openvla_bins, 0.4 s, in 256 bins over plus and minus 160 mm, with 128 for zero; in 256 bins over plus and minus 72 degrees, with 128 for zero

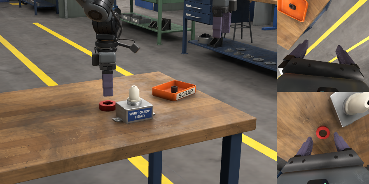R -97 -11 1410, 0 95 31, 11 31 -95, 71. L 298 -216 1609, 0 95 31, 46 -27 85, 94. Base. Camera 491, 0 -95 -31

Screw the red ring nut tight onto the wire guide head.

128 148 135 128 128 128 193 128 128 128 128 128 128 255 128 128 128
